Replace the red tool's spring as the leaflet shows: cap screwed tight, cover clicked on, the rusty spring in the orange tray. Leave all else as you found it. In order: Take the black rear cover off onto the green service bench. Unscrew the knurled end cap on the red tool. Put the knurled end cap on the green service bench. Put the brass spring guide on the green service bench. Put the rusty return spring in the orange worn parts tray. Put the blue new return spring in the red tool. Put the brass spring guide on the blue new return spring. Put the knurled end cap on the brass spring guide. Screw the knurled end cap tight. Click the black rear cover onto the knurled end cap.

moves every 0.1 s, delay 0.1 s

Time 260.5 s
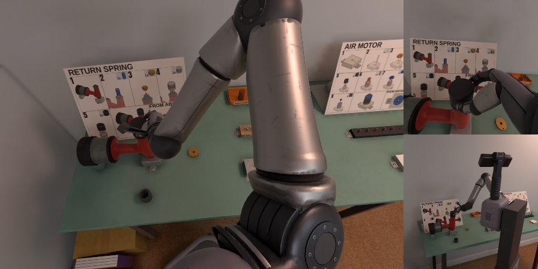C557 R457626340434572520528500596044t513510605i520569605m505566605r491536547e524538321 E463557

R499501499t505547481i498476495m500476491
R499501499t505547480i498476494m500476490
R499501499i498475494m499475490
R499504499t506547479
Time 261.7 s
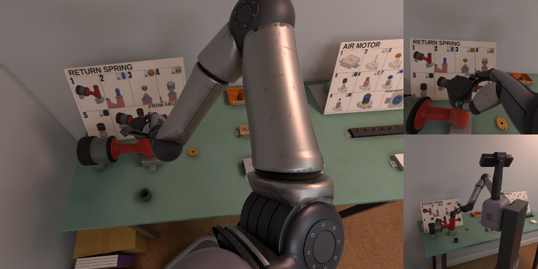C557 R457628341432571521528498596042t516513605i523569605m507565605r491536547e522540324 E463557

hold
hold
R496508502
R496502501
R496497501
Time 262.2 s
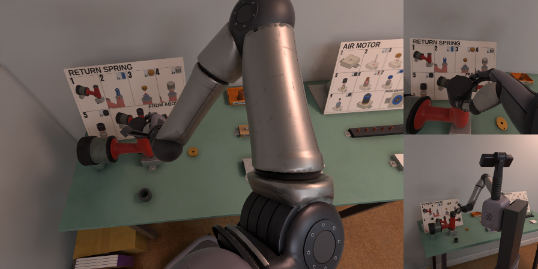C557 R457628341433571521528499596041t516513605i523569605m507565605r491536547e522540324 E463557

R496494501
R497494501
R497495501
hold
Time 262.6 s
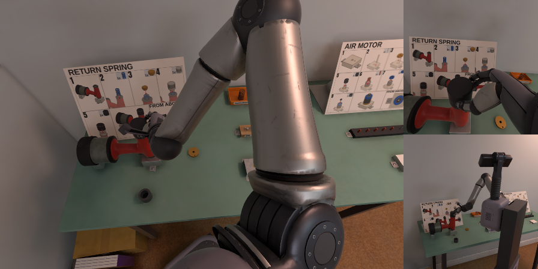C557 R458627339434572519528500596041t513513605i522569606m505565605r491536547e523538321 E463557

hold
R497498501
R497500501t504536488i497481497m500481494
Rt501513498i499493500m500493499
Rt500499500i500501500m500501500
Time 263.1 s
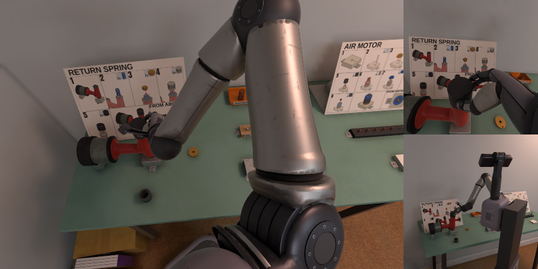C557 R457627340434572520529500596041t513513605i522569606m504565605r491536547e523538321 E463557

Rt500498500i500502500m500503500
Rt500498500i500503500m500504500
Rt501498499i500504500m500505500
Rt501488499i500511500m501511500r500499504
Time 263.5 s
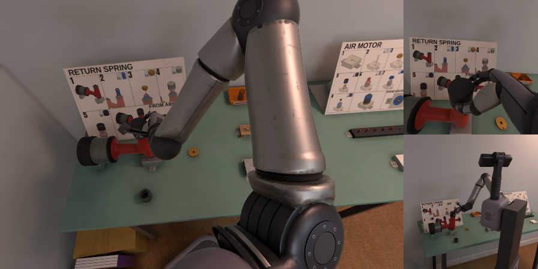C557 R457627340434572520528500596048t512509605i522572606m504568605r491536547e523538321 E463557

Rt501484499i499512500m501513500r500498505
Rt500489500i499508500m501508500r500498506
Rt500498500i499500499r500499504
R501498498t500501501i499498500m500503500r500500503
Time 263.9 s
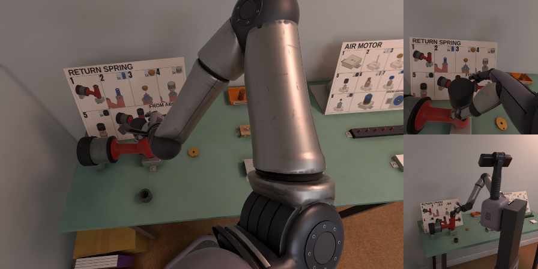C557 R457627340434572520528500596074t513495604i521584606m505579605r491534553e523538321 E463557

R505490497
R511480496t500497500i499503500m500505500
R516471495t500498500
R520465497t500496499i500504499m500504500
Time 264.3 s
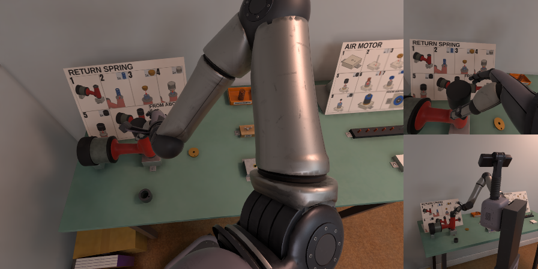C557 R459623339434572520528500596076t513495605i520583606m505583605r491534555e526536320 E463557

R522461502m500503500
R522459509t500497499i500504499m500504500
R522458516e550480472
R521459521t500498500
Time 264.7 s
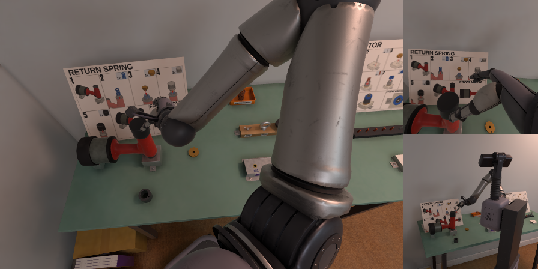C557 R466611341434572520528500596081t513491604i520588605m505588605r491534555e538528313 E463557

R518466521m500501500
R513474517t500499500m500501500
R507484510
hold
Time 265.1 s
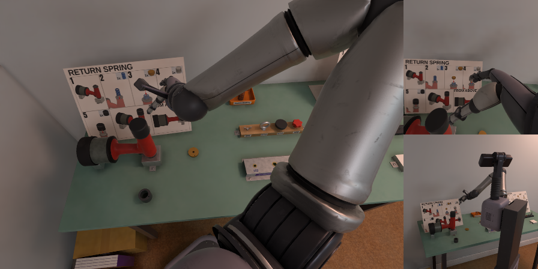C557 R472600347433572520528500596081t513490603i520589604m505589605r491534555e551523305 E463557

hold
hold
hold
hold
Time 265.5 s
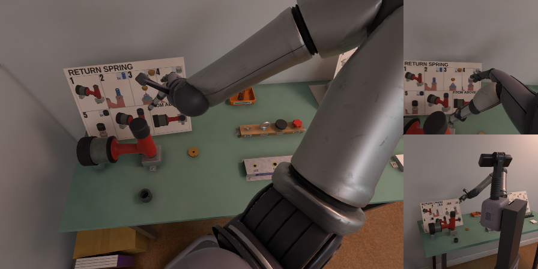C557 R473599348434572520528500596081t513489603i520589604m505589605r491534555e553523303 E463557

hold
hold
hold
hold
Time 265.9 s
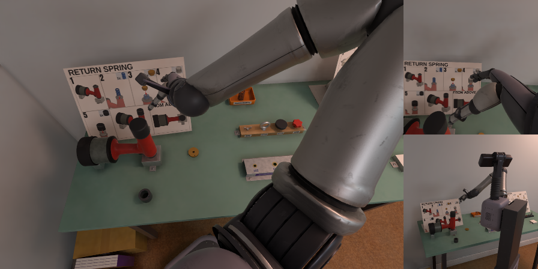C557 R473599348434572520528500596081t513489603i520589604m505589605r491534555e553523303 E463557

hold
hold
hold
hold
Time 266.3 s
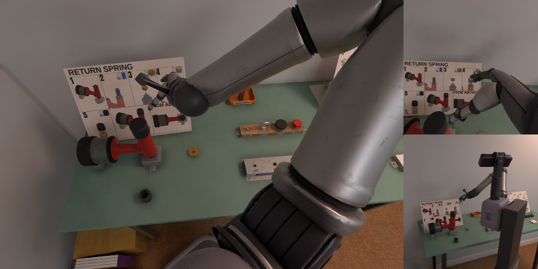C557 R473599348434572520528500596081t513489603i520589604m505589605r491534555e553523303 E463557

done
